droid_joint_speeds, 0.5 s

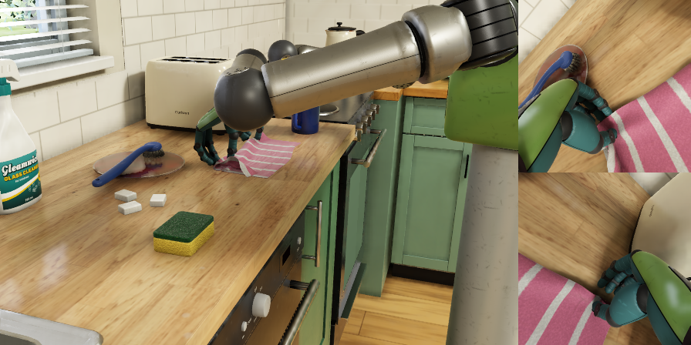R joints 62 21 -63 81 43 -77 40, 636 -54 20, -14 -2 -99, 97 21 -14, 21, tips 15 29 124, 21 65 125, 4 65 125, -12 65 121, -28 68 110. L joints 68 38 -78 100 46 -83 73, 576 147 22, -15 -3 -99, -97 -20 15, 20, tips 15 -29 125, 21 -64 126, 4 -65 125, -13 -65 122, -28 -67 110. Camera -150 1097 391, 52 -79 -32, -83 -55 1

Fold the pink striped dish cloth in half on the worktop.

[0.09, -0.04, 0.04, -0.06, 0.00, -0.01, -0.06, 0.77, 0.000, 0.000, 0.000, 0.000, 0.000, 0.000, 0.000, 0.000, 0.000, 0.000, 0.000, 0.000, 0.000, 0.000, 0.000, 0.05, -0.02, 0.05, 0.09, -0.02, -0.25, 0.24, 0.68, 0.000, 0.000, 0.000, 0.000, 0.000, 0.000, 0.000, 0.000, 0.000, 0.000, 0.000, 0.000, 0.000, 0.000, 0.000]
